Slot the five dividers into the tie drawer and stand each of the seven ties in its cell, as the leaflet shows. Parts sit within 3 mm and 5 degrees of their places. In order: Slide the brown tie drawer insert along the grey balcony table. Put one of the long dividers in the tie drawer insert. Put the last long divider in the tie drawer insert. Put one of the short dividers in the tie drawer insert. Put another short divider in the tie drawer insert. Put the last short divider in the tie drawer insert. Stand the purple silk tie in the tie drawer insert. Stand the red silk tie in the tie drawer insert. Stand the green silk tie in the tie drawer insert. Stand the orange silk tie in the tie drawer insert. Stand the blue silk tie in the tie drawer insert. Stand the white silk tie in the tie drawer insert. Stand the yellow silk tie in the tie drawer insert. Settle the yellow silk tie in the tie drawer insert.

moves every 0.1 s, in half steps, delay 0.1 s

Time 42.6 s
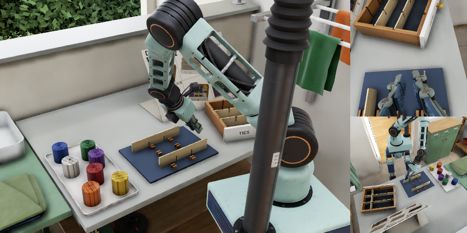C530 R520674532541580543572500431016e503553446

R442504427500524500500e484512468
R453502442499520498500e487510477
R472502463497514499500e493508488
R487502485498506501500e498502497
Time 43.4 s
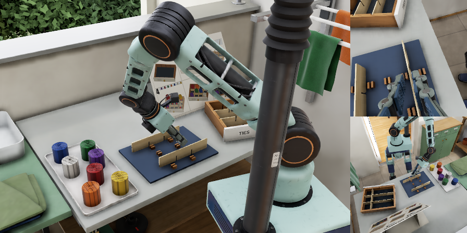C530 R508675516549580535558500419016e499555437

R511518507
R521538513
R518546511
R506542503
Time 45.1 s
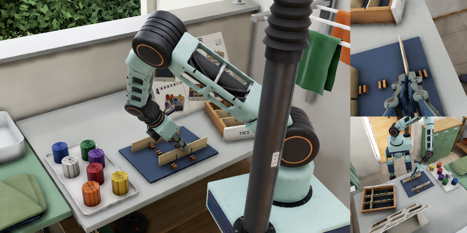C530 R511682518549580535558500419002e495560440

R511420515500496500500
R524438537499486498500
R545470566501474497500
R560492588502466499500
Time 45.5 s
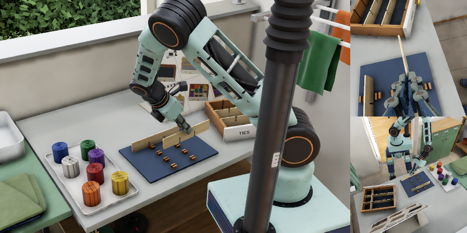C530 R515668524545580538565500424002e504550439

R563498593500464500500
R564498592500464500500
R564500592503464501500
R566500591503462501500
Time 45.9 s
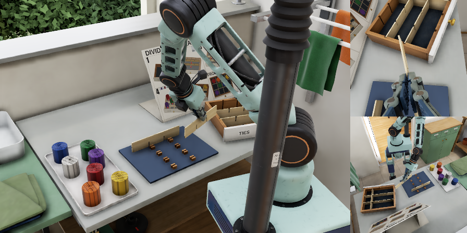C530 R529667544534581549582500443002e509547449

R570500586500462500500
R573500578500462500500
R572500569501462502500
R569500560501462502500
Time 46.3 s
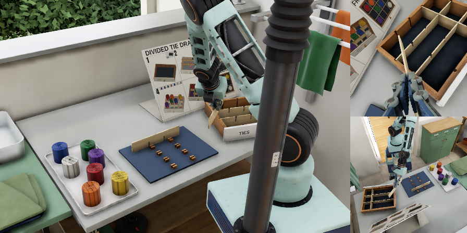C530 R543667562519581556595500468002e519545464

R573500555500460500500e579494565
R576500551500460500500e583498561
R577500546501460502500e594500559
R577500546501462502500
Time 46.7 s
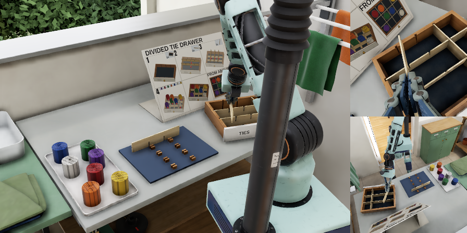C530 R559667574501580560600501498002e536544478

R576500544500462500500
R568508537500466500500
R551524524500476500500
R530526515502486499500
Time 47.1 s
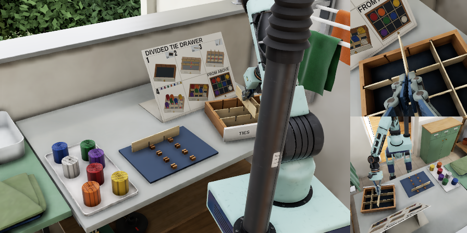C530 R574669583484580558597502524002e554547490

hold
hold
hold
hold
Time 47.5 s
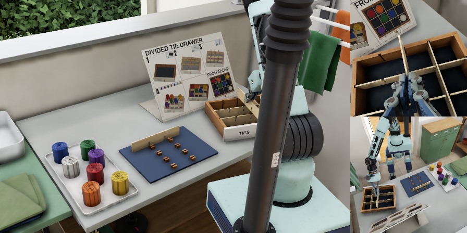C530 R576671584482580558596501528002e557550494

R500506500
R500512500498500501500
R500516500
R503518501e495514512
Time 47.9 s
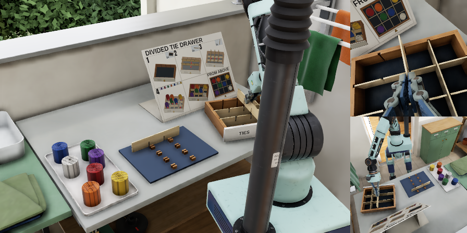C530 R576673584482580557596502528002e557551495

R500522500
R500528500
R500538500
R500540500
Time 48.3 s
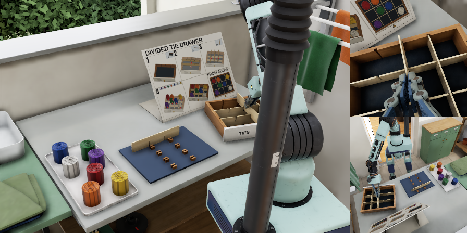C530 R576678584482580557596502528002e556555498

R500536500
R500528500
hold
R499506498
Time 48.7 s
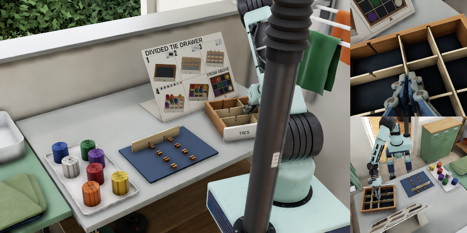C530 R577685584482580557596502528002e556560502

hold
hold
R499508498
R499512498
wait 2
R499516498
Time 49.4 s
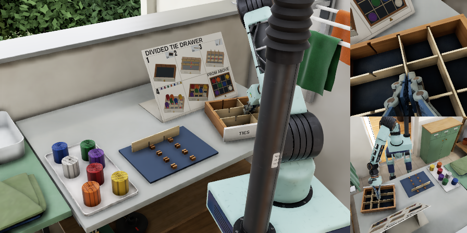C530 R577685584482580558596502528002e556560502

R499518498
hold
hold
R499512498
R499506498
